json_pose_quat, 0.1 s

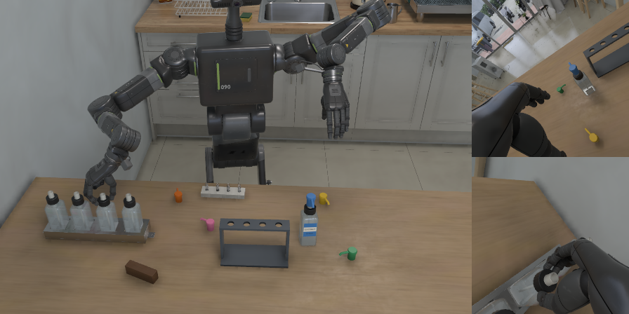R 515 -458 1024, 0 0 -100, 28 -96 0, 31, tips 15 23 125, 24 70 125, 6 69 125, -10 43 56, -22 42 51. L 408 276 1186, 0 0 -100, -100 0 0, 96, tips 15 12 123, 21 -106 124, 4 -106 125, -13 -107 122, -28 -104 102. Base. Camera 1732 -91 2014, -82 4 -57, 6 100 -2
{"right": {"position": [0.515, -0.458, 1.024], "rotation": [0.000, -0.990, -0.144, 0.002], "gripper": 0.031, "thumb": [0.015, 0.023, 0.125], "index": [0.024, 0.070, 0.125], "middle": [0.006, 0.069, 0.125], "ring": [-0.010, 0.043, 0.056], "little": [-0.022, 0.042, 0.051]}, "left": {"position": [0.408, 0.276, 1.186], "rotation": [0.001, 0.708, -0.707, 0.000], "gripper": 0.096, "thumb": [0.015, 0.012, 0.123], "index": [0.021, -0.106, 0.124], "middle": [0.004, -0.106, 0.125], "ring": [-0.013, -0.107, 0.122], "little": [-0.028, -0.104, 0.102]}, "base": [0.000, 0.000, 0.000]}

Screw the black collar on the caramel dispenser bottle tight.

{"right": {"position": [0.515, -0.460, 1.024], "rotation": [0.002, -0.937, -0.349, 0.002], "gripper": 0.033, "thumb": [0.015, 0.023, 0.124], "middle": [0.006, 0.070, 0.125], "ring": [-0.010, 0.044, 0.056]}, "base": [0.000, 0.000, -0.001]}
